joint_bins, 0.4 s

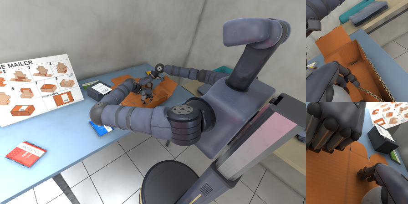R joints 62 26 -71 70 90 -54 -42, 608 -62 15, 3 3 -100, 29 96 4, 96, tips 15 -12 123, 21 106 124, 5 105 126, -13 107 121, -28 102 104. L joints 66 31 -84 88 105 -50 -42, 480 -5 34, -14 -14 -98, -6 99 -14, 16, tips 16 -25 121, 16 -69 125, 6 -44 66, -10 -42 59, -22 -40 53. Torso joints 668. Base. Camera -71 521 703, 52 -55 -65, -62 -77 15

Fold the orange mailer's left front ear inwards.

128 128 128 128 128 128 128 255 128 128 128 128 128 128 127 129 128 128 128 128 128 128 128 124 114 131 115 144 110 126 52 129 130 128 128 125 129 128 127 126 128 127 126 128 128 127 128 128 128 128
